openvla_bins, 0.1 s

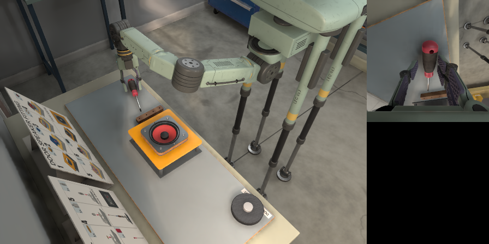R -222 -157 1308, 8 81 59, 94 -25 22, 46. Base. Camera 921, 0 -66 -75

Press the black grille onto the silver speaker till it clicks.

128 123 123 128 128 128 98 128 128 128
